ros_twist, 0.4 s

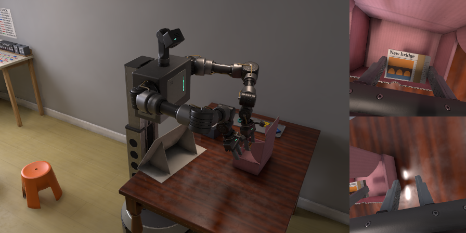R 548 -63 161, 38 18 -91, -3 -98 -21, 30. L 555 132 115, 25 -2 -97, -8 -100 0, 80. Base. Camera 921 -1431 1184, -42 76 -50, 87 49 1

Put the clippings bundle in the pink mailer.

right_twist: {linear: {x: 0.000, y: 0.000, z: 0.000}, angular: {x: 0.00, y: 0.00, z: 0.00}}
right_gripper: {position: 0.030}
left_twist: {linear: {x: 0.031, y: -0.059, z: -0.177}, angular: {x: 0.01, y: 0.02, z: 0.02}}
left_gripper: {position: 0.075}
cmd_vel: {linear: {x: 0.000, y: 0.000}, angular: {z: 0.000}}
